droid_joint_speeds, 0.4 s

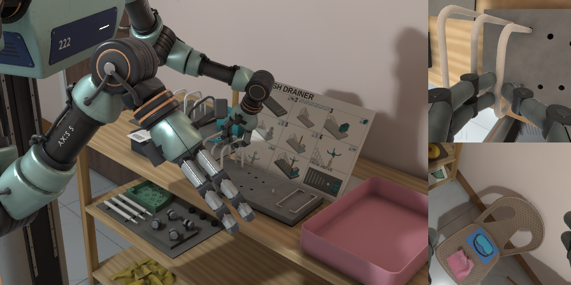R joints 8 14 136 7 -103 62, 506 -287 1232, 65 -9 -75, 41 -79 45, 126, tips 0 -75 146, 12 74 147, -12 74 147. L joints -10 40 85 29 -99 156, 269 525 925, -38 19 -90, 84 -32 -43, 3, tips 0 10 146, 12 -11 147, -12 -11 146. Torso joints 930. Base. Camera 672 -836 1606, -29 85 -43, 94 33 1

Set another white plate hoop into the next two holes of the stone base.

[0.00, 0.00, 0.00, 0.00, 0.00, 0.00, 0.00, 0.000, 0.000, 0.000, 0.000, 0.000, 0.000, 0.000, 0.000, 0.000, 0.02, -0.03, -0.05, -0.04, 0.03, -0.03, 1.00, 0.000, 0.000, 0.000, 0.000, 0.000, 0.000, 0.000, 0.000, 0.000, 0.000, 0.000, 0.000, 0.000]
